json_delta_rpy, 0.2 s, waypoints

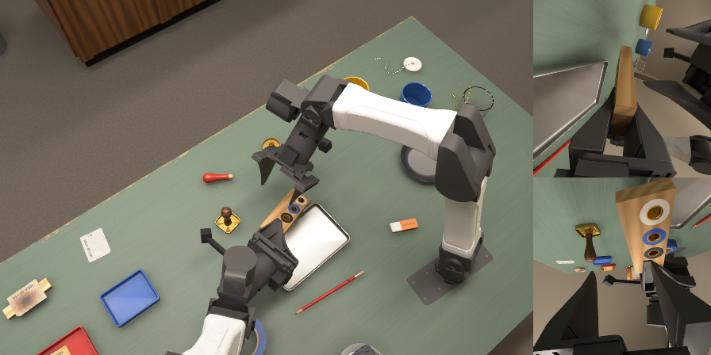R 373 -48 118, -24 70 -68, -93 -35 -4, 70. L 320 -6 90, 27 -90 -34, 13 -32 94, 18. Camera 50 205 982, 37 -26 -89, -53 -85 2

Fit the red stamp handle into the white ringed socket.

{"right": {"position": {"x": 57.7, "y": 41.2, "z": -12.4}, "rotation": {"roll": -10.7, "pitch": -2.5, "yaw": -15.6}, "grip": 0.92}, "left": {"position": {"x": 0.0, "y": 0.0, "z": 0.8}, "rotation": {"roll": 0.4, "pitch": 0.1, "yaw": -0.4}, "grip": 0.10}}
